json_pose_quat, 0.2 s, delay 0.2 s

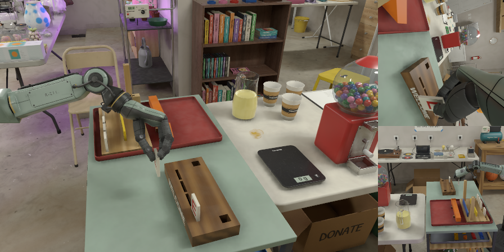R 309 -516 138, -47 -44 -76, 68 -73 0, 3, tips 20 44 149, 27 66 150, 6 65 150, -16 60 145. Base. Camera -287 -861 650, 79 33 -52, 39 -92 1
{"arm": {"position": [0.309, -0.516, 0.138], "rotation": [0.123, 0.874, 0.343, -0.320], "gripper": 0.003, "thumb": [0.020, 0.044, 0.149], "index": [0.027, 0.066, 0.150], "middle": [0.006, 0.065, 0.150], "ring": [-0.016, 0.060, 0.145]}, "base": [0.000, 0.000, 0.000]}

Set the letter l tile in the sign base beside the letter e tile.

{"arm": {"position": [0.284, -0.609, 0.126], "rotation": [0.131, 0.872, 0.350, -0.316], "gripper": 0.000, "thumb": [0.021, 0.058, 0.144], "index": [0.027, 0.056, 0.146], "middle": [0.006, 0.060, 0.148]}}
